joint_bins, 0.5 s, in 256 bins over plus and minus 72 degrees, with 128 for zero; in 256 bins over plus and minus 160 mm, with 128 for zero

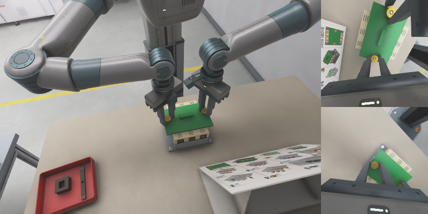R joints 74 47 -90 126 -106 86 58, 474 -204 119, 0 0 -100, -37 93 0, 36. L joints 88 8 -106 104 -96 75 -157, 500 -54 119, 0 1 -100, -96 -29 0, 27. Torso joints 830. Base. Camera 851 -314 676, -61 15 -78, 34 94 -9

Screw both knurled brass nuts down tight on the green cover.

129 128 127 128 129 128 119 72 128 128 128 128 127 128 137 83 128 128 128 128
